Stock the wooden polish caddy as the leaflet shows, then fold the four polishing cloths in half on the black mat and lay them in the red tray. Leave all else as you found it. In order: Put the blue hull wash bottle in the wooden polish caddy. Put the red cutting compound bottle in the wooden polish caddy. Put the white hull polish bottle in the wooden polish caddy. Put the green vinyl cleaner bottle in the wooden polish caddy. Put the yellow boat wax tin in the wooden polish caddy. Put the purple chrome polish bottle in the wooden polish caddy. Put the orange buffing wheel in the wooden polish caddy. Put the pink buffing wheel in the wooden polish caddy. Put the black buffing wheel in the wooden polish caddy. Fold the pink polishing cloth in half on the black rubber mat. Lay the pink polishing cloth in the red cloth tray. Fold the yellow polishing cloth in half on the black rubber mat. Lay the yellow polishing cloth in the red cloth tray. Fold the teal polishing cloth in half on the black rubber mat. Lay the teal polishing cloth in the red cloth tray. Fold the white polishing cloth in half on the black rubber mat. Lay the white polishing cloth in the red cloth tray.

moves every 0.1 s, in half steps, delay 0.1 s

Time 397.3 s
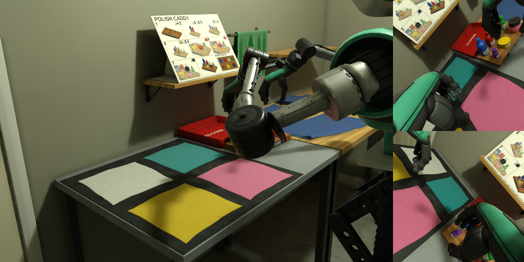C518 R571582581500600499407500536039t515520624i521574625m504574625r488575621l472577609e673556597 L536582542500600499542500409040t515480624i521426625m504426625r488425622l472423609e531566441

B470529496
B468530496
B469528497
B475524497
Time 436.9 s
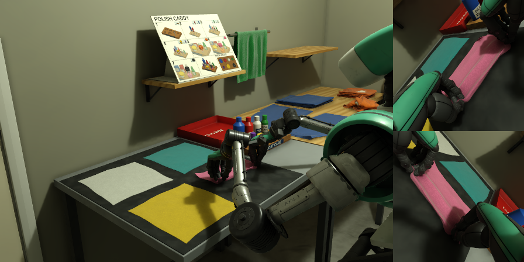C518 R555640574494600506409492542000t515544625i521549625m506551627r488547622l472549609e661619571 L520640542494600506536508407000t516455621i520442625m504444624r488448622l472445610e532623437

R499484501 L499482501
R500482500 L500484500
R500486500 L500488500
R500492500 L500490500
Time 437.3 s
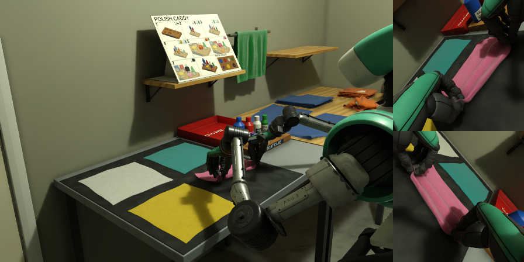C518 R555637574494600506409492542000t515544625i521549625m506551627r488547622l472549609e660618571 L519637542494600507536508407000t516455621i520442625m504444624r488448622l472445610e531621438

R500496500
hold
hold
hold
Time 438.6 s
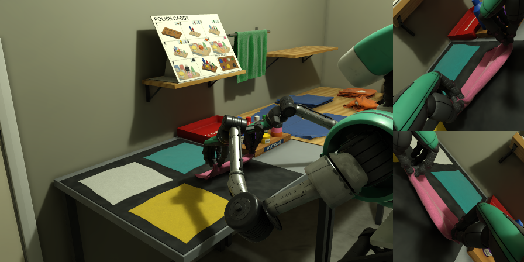C518 R550627578490599509409487540000t515543625i521549625m506551627r488547622l472549609e654614573 L515626546490599510537513408000t516455621i520442625m504444624r488448622l472445610e530617442

R480464513504498504500 L483466511504498504500m500505498
R480466516504498504500 L483466514504498504500
R480466516504498504500 L483466514504500504500
R480466516504500504500 L483466514504500504500t503481491
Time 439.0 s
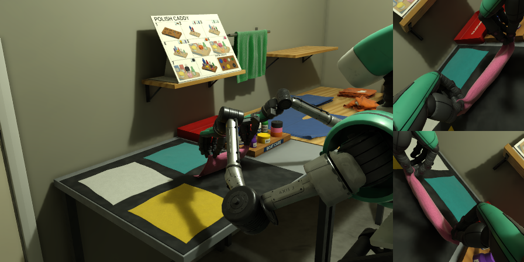C518 R545619582488598513409484538000t515543625i521549625m506551627r488547622l472549609e650610574 L511619549487598512538517409000t515455621i520442625m504444624r488448622l472445610e528614446

R478466515505500506500 L483466514504498504500
R478466515505498506500 L481466512505498506500
R480466513504498504500 L484464512505498506500
R481464512504498504500 L484464512504498504500
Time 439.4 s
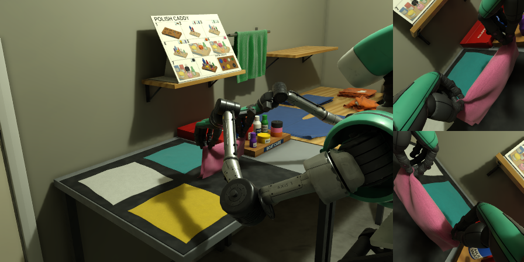C518 R540612585484597516409479537000t515543625i521549625m506551627r488547622l472549609e646607574 L507612552484597516538521410000t516455621i520442625m504444624r488448622l472445610e527611449

R483464514505500506500 L485464511504498504500l500501500
R484460512505500506500 L487462509505498506500
R487462509505498506500 L488462508505498506500
R488464508504498504500 L491466505504500504500
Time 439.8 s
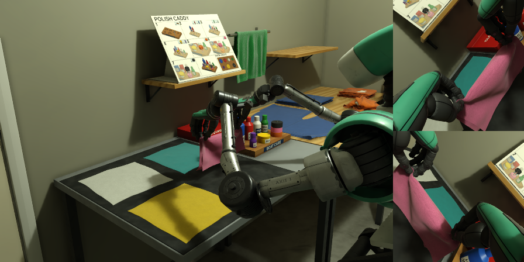C518 R537605588481596518410475535000t515543625i521549625m506551627r488547622l472549609e643605575 L504605554480596518539525411000t515454621i520442626m504444624r488448622l472446610e527608451

R491472508504498504500 L494470505504500504500e494482503
R494478505 L496478504
R497488503 L496488501
R497494500 L499494501
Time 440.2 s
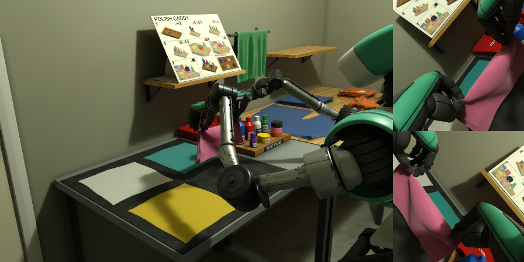C518 R535599590478595521410472533000t515543625i521549625m506551627r488547622l472549609e641602575 L502599555478595521538528412000t515454621i520442626m504444624r488448622l472446610e526605453

hold
hold
hold
hold
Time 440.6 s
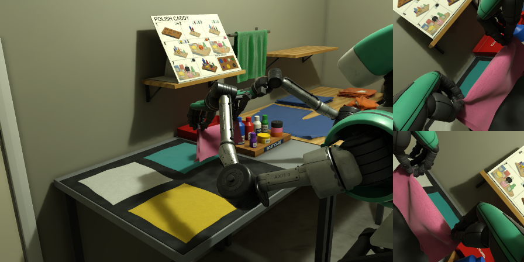C518 R534598590478595521410472533000t515543625i521549625m506551627r488547622l472549609e640601575 L502598556478595521538528412000t515454621i520442626m504444624r488448622l472446610e526605453

hold
B503499500
B508497500
B515494500
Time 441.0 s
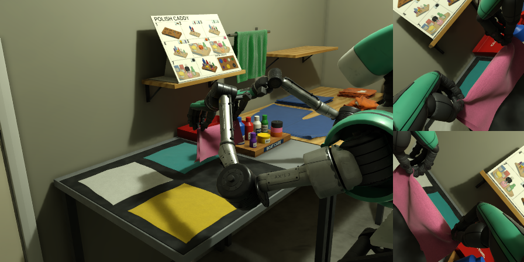C518 R534598590478595521410472533000t515543625i521549625m506551627r488547622l472549609e640601576 L502598556478595521538528412000t515454621i520442626m504444624r488448622l472446610e525605454

B521492500
B526490500
B529489500
B531488500
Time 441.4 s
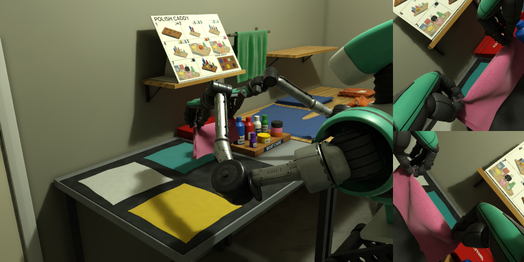C518 R529598600478595521410472533000t515543625i521549625m506551627r488547622l472549609e635601586 L497598565478595521538528412000t515454621i520442626m504444624r488448622l472446610e520605464

B533488500
B534487500
B533488500
B530489500
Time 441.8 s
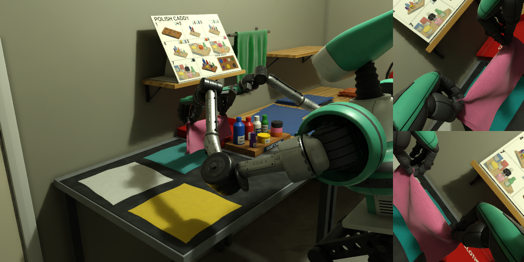C518 R524598611478595521410472533000t515543625i521549625m506551627r488547622l472549609e630601596 L492598577478595521538528412000t515454621i520442626m504444624r488448622l472446610e515605475

B526490500
B522491500
R503496497 B517494500
B511496500
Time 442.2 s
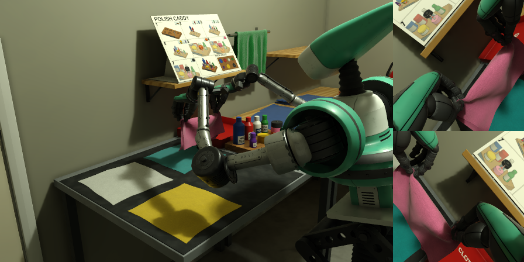C518 R518598623478595521410472533000t515543625i521549625m506551627r488547622l472549609e624601608 L486598589478595520538528412000t515454621i520442626m504444624r488448622l472446610e510605486

hold
B500493500
B499484500
B500471501
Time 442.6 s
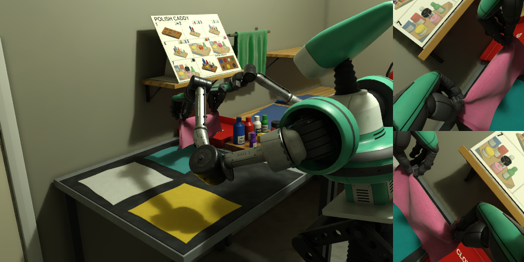C518 R517598626478595521410472533000t515543625i521549625m506551627r488547622l472549609e625601612 L485598591478595521538528412000t515454621i520442626m504444624r488448622l472446610e510605490

B501460500
B501451500
B500445500
B500440500
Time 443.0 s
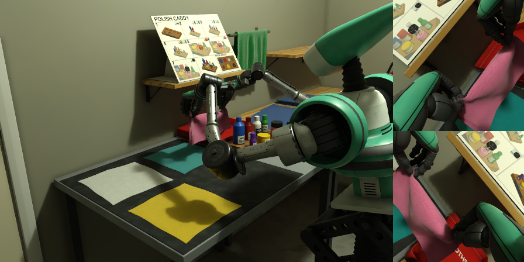C518 R530598640478595521410472533000t515543625i521549625m506551627r488547622l472549609e638601627 L498598606478595521538528412000t515454621i520442626m504444624r488448622l472446610e524605505

B500438500
B500438500
B500441500
B500447500
